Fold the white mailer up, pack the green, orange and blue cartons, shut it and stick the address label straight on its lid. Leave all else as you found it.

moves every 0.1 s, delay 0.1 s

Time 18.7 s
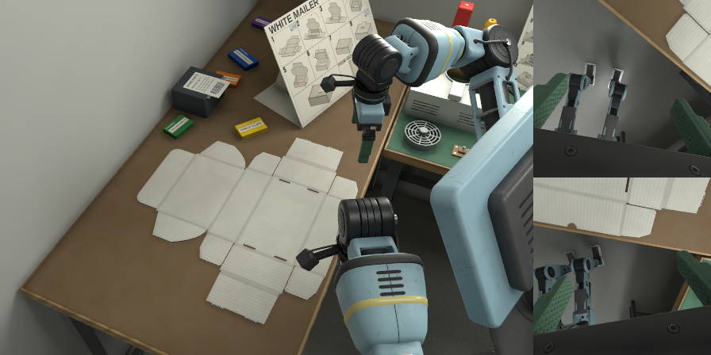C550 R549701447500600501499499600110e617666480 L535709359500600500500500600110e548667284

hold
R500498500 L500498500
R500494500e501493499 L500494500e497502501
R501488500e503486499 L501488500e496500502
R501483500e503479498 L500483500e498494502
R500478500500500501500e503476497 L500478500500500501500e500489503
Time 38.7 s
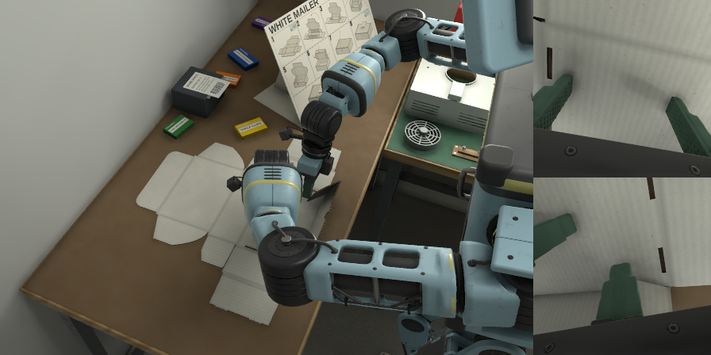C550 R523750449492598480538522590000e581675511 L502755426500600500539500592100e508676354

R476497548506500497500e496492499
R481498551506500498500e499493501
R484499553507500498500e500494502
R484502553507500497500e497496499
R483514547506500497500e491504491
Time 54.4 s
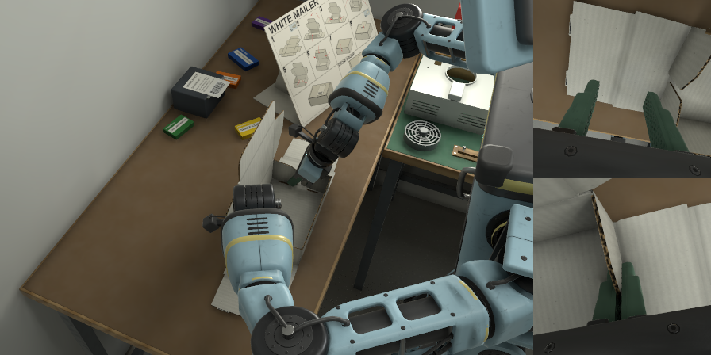C550 R516754462457589516535500594002e579673510 L492736381501600503536496593048e508662307

L486541468505500498500
L492548482504500498500
L496538494502500499500e502513500
L498521499501500500500
L499508501
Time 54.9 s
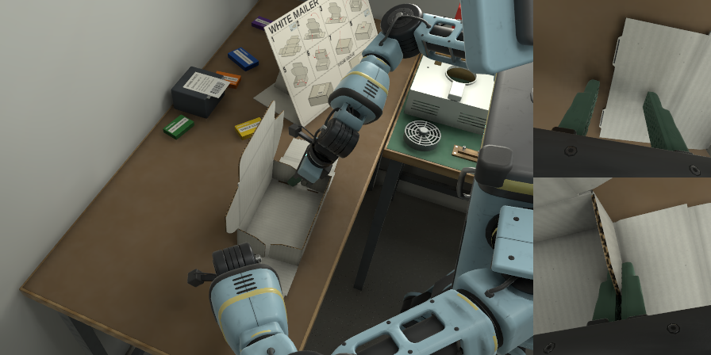C550 R516754462457589516535500594002e579673510 L488755372504599510536490593048e512669301

hold
hold
L500501503
L500500506
L502500510
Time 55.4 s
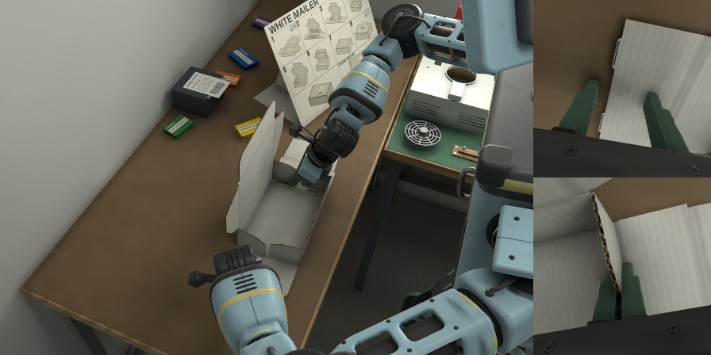C550 R516754462457589516535500594002e579673510 L488755372504600509536490593048e512669301

L503500512
L502499508
L501497505
L501492505
L501487505
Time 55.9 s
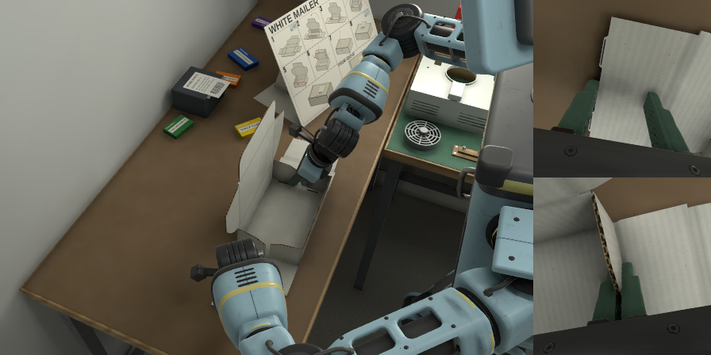C550 R516754462457589516535500594002e579673510 L489754375504600509535491593049e511669303

L502483507502501499500
L503482509503501499500
L503482511503500499500
L504482514503500498500
L506481518504500498500
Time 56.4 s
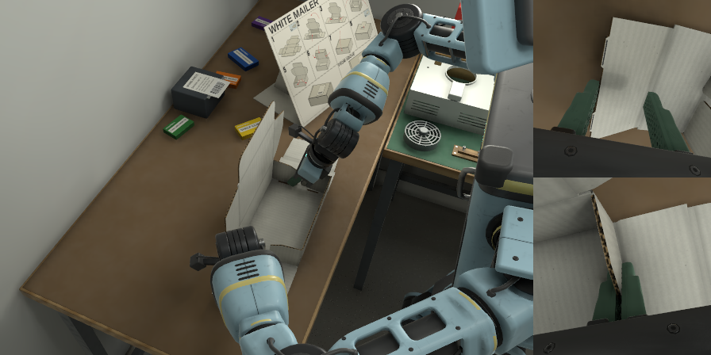C550 R516754462457589516535500594002e579673510 L490745377504599511535488593049e511666302

L506482517506500498500
L500487501510501496500
L492494481514501494500
L488510473516500494500
L489525477515500494500
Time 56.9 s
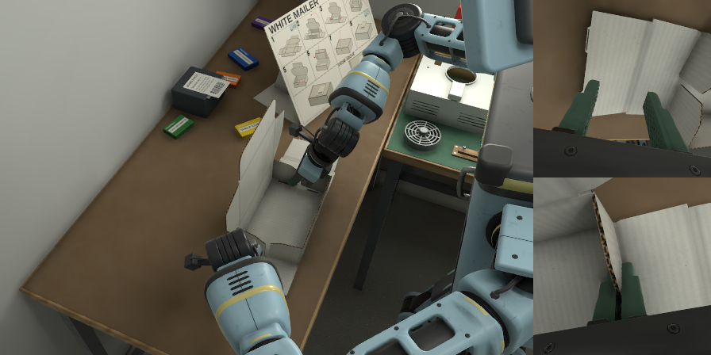C550 R516754462457589515535501594002e579673510 L489738376511596527535471589048e514665296

L494531488513500495500
L499526500510499496500
L504513511e498506505
L506499520
L508483524497501502500
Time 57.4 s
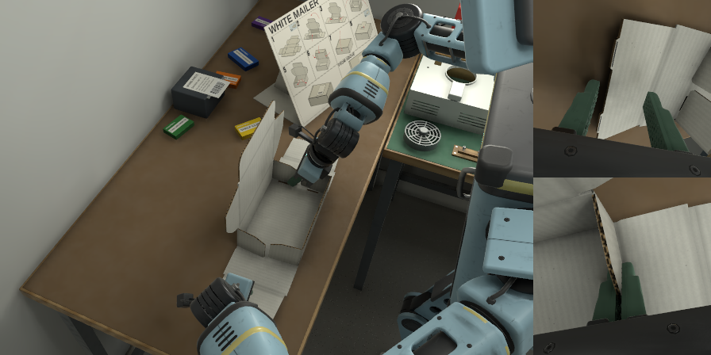C550 R516754462457589516535500594002e579673510 L489749374517588544531453583048e518672290

L509473523494501502500
L507479518495500502460
L502493508498500501460
L500500502500500500460
L499501501500500499470
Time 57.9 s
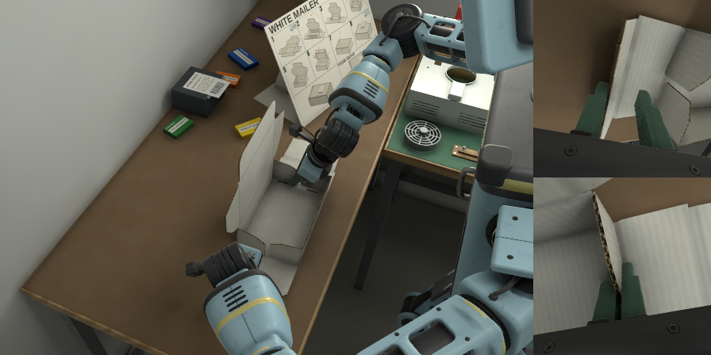C550 R516754462457589516535500594002e579673510 L491741381514591538533459585015e515668294

hold
hold
L500493504496500501500
L503479509490500504500
L506469516486500505500
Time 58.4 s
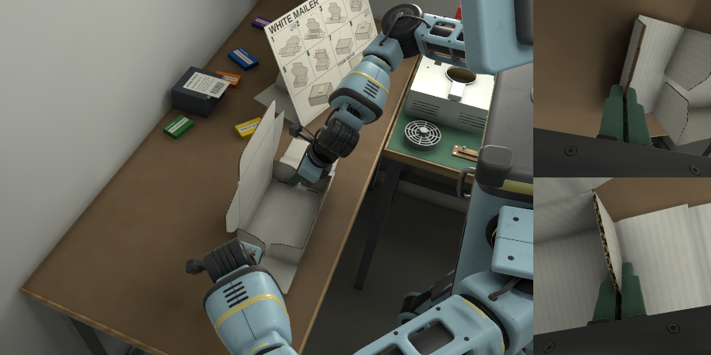C550 R516753462456589515535501594002e579673510 L492739382513593534533464587002e514667295

L508468523486500505500
L511472529486500505500e483478541
L513477535485501506500
L514483536484501506500
L514489538483500506500
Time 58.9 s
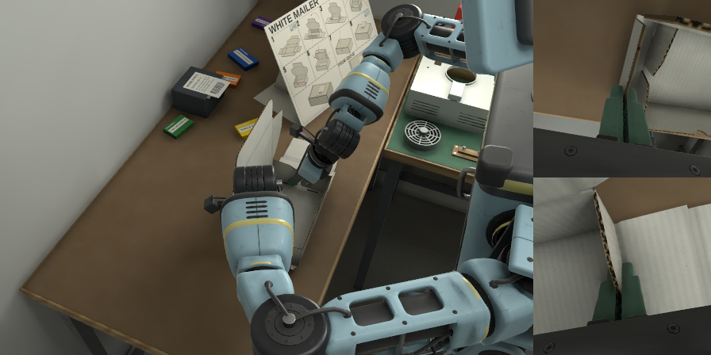C550 R515753461456588517535500593002e579673510 L497723397501600502536498593002e505655321

L512494530487500505500
L506498516
L501500504499500500500
hold
hold
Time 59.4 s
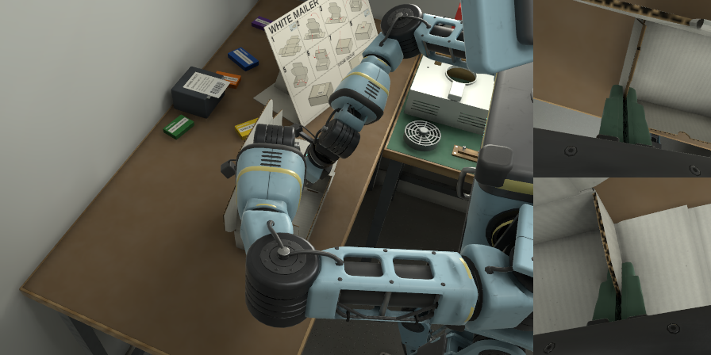C550 R515753461455588516535501594002e579673510 L500721405496599490536511593002e503652335

L500501501500500500518
hold
hold
hold
L499500500501500499500
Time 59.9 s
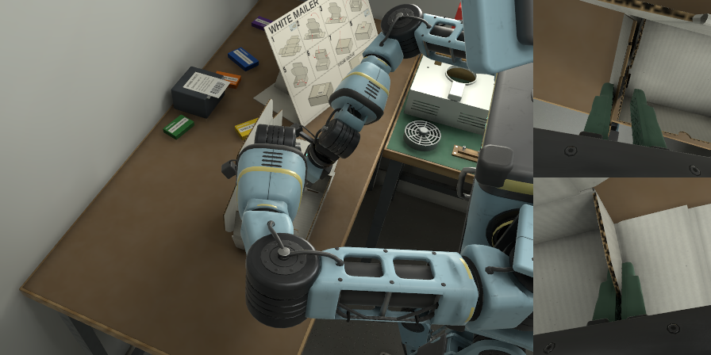C550 R515753461455588516535501594002e579673510 L500721405496599490536511593020e503652334

L494490489507500497500
L487479473516500494500
L481481458521500492500
L479494450522500491500
L479509449522500491500e529516426
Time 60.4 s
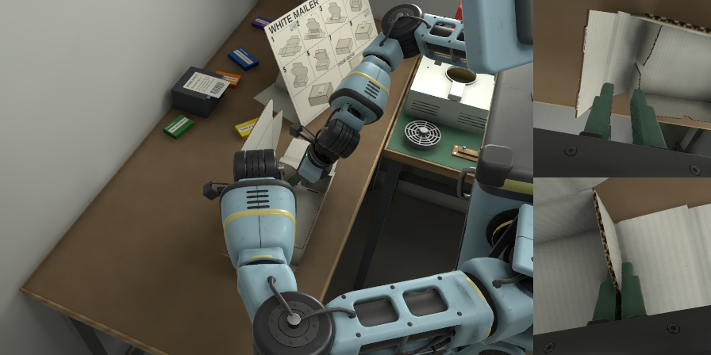C550 R515753462456588516535500594002e579673510 L494715388507598518535481592020e509655304

L479520452521501491500e531517438
L481531458520500491500e528520455
L485539467520500492500e523522470
L489542478518500494500
L494545489514500495535
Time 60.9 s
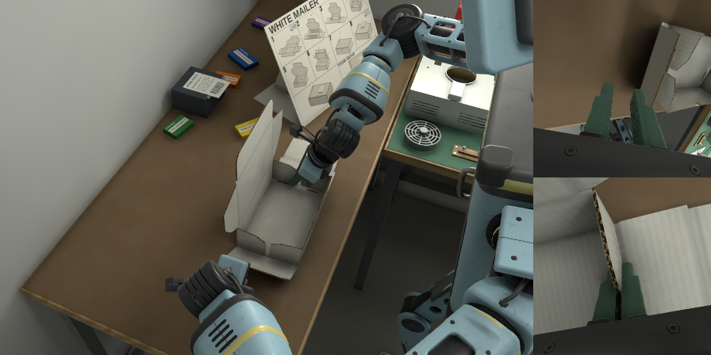C550 R515753462456588516535500594002e579673510 L486729369519584550530446579020e521663284

L504531513509500496500
L514510539505500498500
L519497551
L520496549e484500522
L517495545499500500500
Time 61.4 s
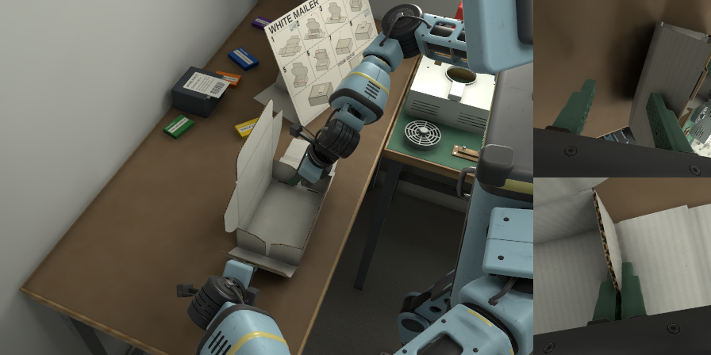C550 R515753462456588516535500594002e579673510 L493738385523577560528436571055e518671290

L515494542498500500500
L512494538497499503500
L508495534495498505500
L506498531494497507500
L504502530493496510500
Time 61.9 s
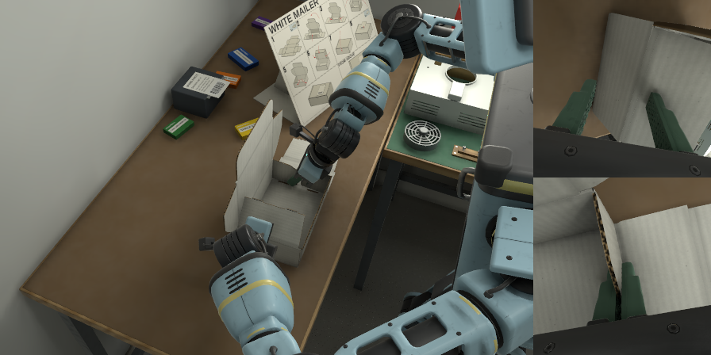C550 R515753462455588516535501594002e579673510 L498735402518581556529442576054e512669300

L503507524492495512500
L500509514490495513496e491489524
L497509506489495514500e493490522
L495509504489496514500e494493521
L494510503490497514500
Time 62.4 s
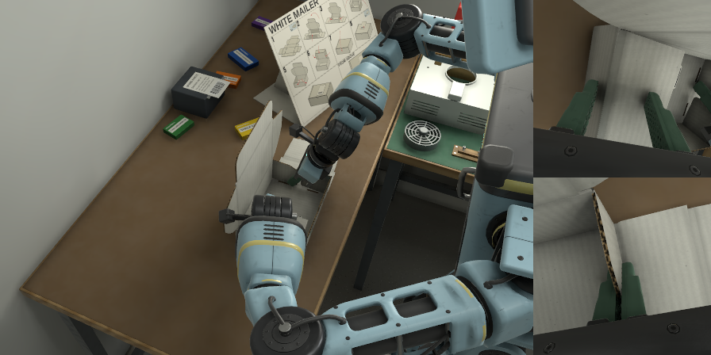C550 R515753462456588517535500594002e579673510 L499738411493591542534463586050e507664314

L493509504489497514495
L492509503489497514500
L491509504489498514500
L489514503490498514500
L488519503491498515488
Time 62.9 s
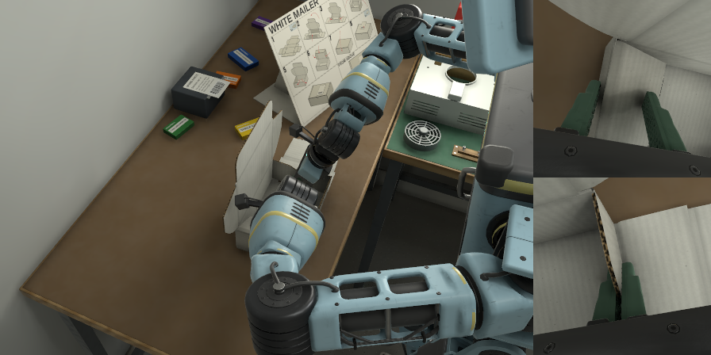C550 R515753462456588517535500594002e579673510 L496742412468592523537489592046e504664326

L488521498494499510500
L491519496498500504490
L492512493499500501492
L495504494500500500483
L496502494
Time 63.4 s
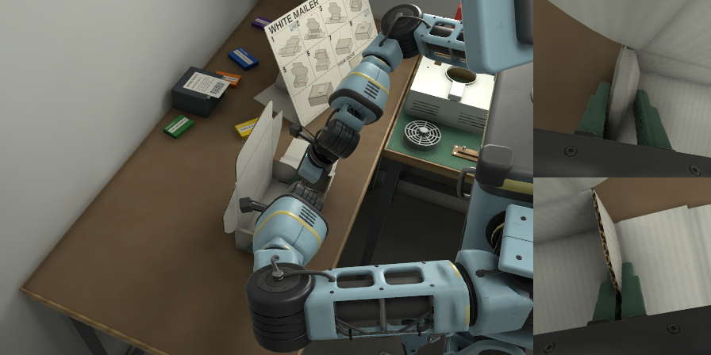C550 R515753462456588517535500594002e579673510 L492749411457588518537499593026e504667332

R503515502
L497503497
L498503499498500501496
hold
L498503500499500500500
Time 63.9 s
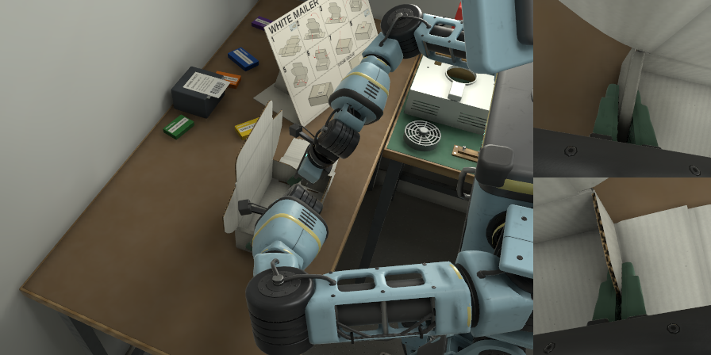C550 R515753462456588517535500594002e579673510 L491748409456588517536499593009e504667330

hold
hold
L498510500
L498517501
L498524501
L499527501
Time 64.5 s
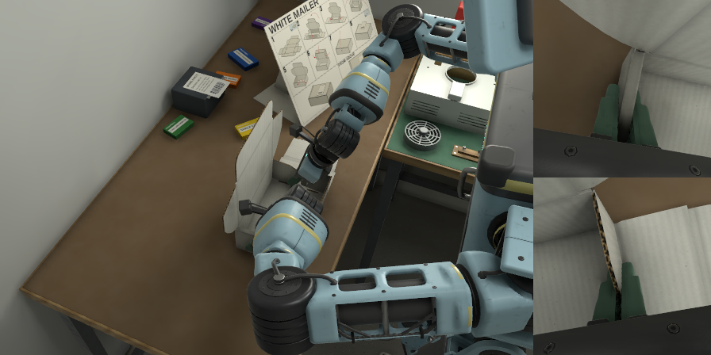C550 R515753462456588517535500594002e579673510 L491749409455588517536500593009e505668331

L499523501
hold
hold
L499516501
R502514502
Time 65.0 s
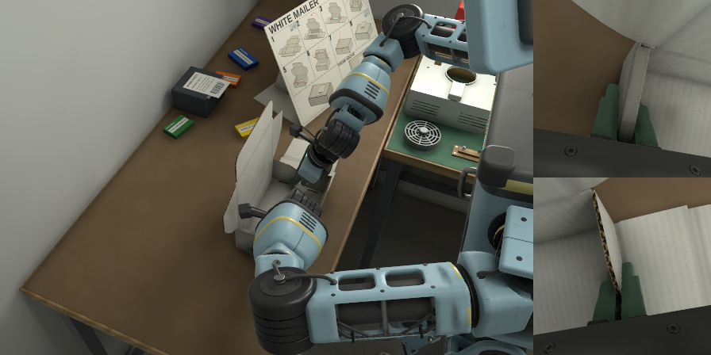C550 R515753462456588517535500594002e579673510 L491752410456588517536500593009e505670332

R502508501
R501502500499500499528
R501501500
hold
hold
hold
